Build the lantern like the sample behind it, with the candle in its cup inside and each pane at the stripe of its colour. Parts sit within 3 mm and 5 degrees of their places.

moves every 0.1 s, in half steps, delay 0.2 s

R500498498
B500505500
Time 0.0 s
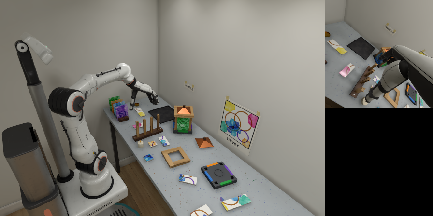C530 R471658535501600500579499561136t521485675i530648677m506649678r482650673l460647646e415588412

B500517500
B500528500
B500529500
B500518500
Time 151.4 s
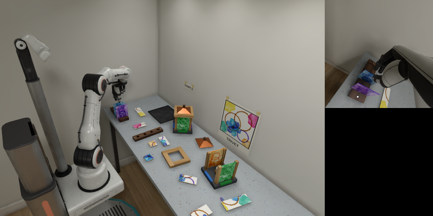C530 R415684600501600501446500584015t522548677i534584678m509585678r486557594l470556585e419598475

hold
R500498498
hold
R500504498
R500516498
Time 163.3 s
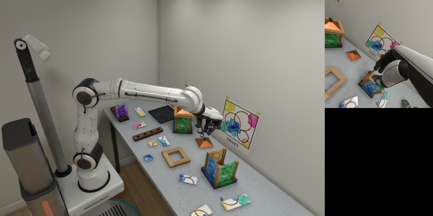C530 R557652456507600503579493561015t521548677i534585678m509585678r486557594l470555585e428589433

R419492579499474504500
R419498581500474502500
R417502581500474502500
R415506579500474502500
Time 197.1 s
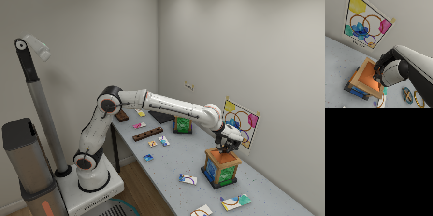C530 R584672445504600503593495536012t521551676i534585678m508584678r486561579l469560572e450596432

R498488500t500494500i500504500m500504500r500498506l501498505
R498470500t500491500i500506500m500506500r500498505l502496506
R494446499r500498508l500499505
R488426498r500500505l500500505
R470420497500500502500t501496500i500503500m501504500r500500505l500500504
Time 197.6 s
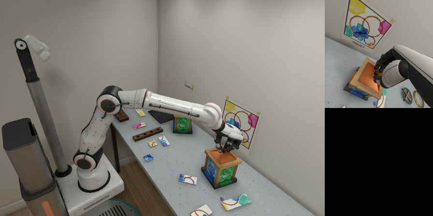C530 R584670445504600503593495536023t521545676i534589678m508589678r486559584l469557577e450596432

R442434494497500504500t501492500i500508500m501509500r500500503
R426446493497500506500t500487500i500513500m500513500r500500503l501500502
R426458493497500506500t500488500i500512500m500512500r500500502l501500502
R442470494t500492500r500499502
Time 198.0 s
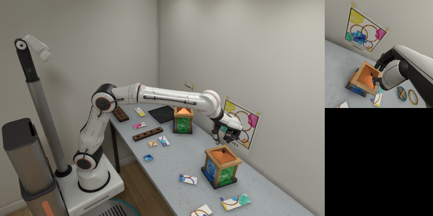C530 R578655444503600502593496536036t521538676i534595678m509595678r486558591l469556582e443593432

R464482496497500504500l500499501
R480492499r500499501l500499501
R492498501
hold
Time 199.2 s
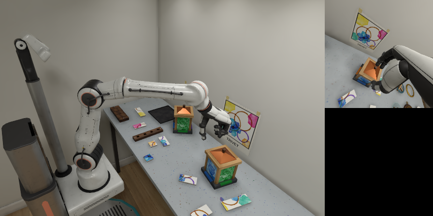C530 R565647443500600500593500536060t521526676i534607678m509607678r486557594l470555584e432590433

hold
hold
hold
hold
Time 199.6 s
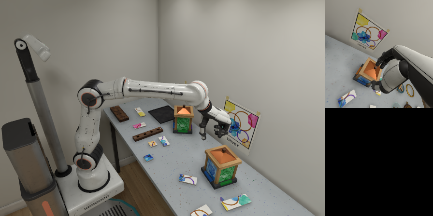C530 R565647443500600500593500536060t521526676i534607678m509607678r486557594l470555584e433590433

done
